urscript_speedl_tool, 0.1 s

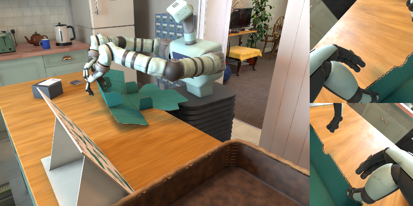R -323 392 1171, 25 96 -11, -70 10 -71, 29, tips 13 19 104, 17 60 105, 3 61 105. L -273 401 1036, 13 95 29, 92 -22 32, 50, tips 12 -8 104, 18 -71 106, 3 -71 105. Base. Camera 522, -1 41 91, 100 1 0

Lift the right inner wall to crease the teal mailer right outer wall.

speedl(in_tool([0.060, 0.049, 0.030, 0.19, 0.08, 0.68]), a=5) # right
rq_move(161) # right
set_thumb([0.000, 0.000, 0.000]) # right
set_index([0.000, 0.000, 0.000]) # right
set_middle([0.000, 0.000, 0.000]) # right
speedl(in_tool([-0.089, 0.042, -0.033, 0.21, -0.03, 0.64]), a=5) # left
rq_move(95) # left
set_thumb([0.000, 0.000, 0.000]) # left
set_index([0.000, 0.000, 0.000]) # left
set_middle([0.000, 0.000, 0.000]) # left
set_base([0.000, 0.000, 0.00])
